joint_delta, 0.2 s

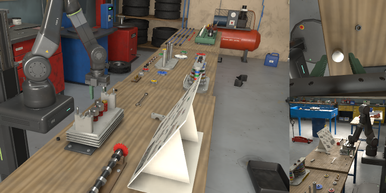R joints -41 27 127 0 26 130, 302 123 860, 0 0 -100, 100 1 0, 52. Torso joints 445. Base. Camera 840 -980 1400, -24 89 -40, 96 28 5

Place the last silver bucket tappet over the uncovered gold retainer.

R499533506501460501500 B500500500
